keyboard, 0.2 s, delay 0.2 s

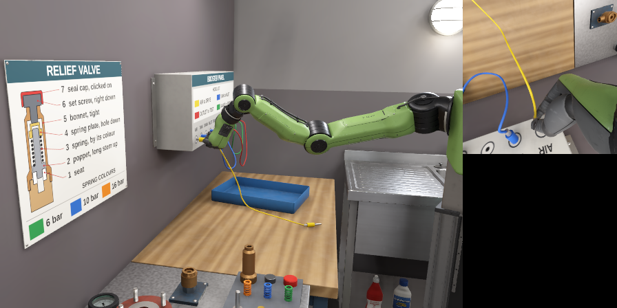R -73 256 1355, -54 28 80, -19 88 -43, 0, tips 16 36 125, 16 54 125, 7 45 63, -10 43 56. Base. Camera 599, 0 22 98, 100 -1 0

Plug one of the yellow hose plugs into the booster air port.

> a2 k1 ring 0 0 -1
